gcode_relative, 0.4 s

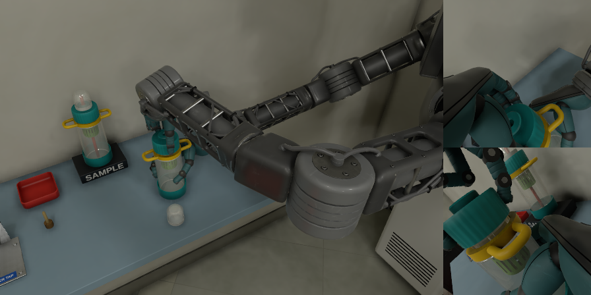R 630 312 70, 7 93 -35, 100 -7 0, 48, tips 15 12 124, 20 73 125, 4 77 125, -12 80 121. L 629 290 168, -1 0 -100, -71 70 0, 55, tips 14 -6 124, 24 -76 125, 6 -77 125, -10 -43 55. Base. Camera 231 874 727, 31 -70 -65, -92 -40 0

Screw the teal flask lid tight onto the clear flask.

T1 G91 G1 X0.0 Y0.0 Z0.0 A0.0 B0.0 C0.0 S33.2
T2 G91 G1 X-1.8 Y0.7 Z1.3 A-0.3 B0.0 C-42.4 S40.2
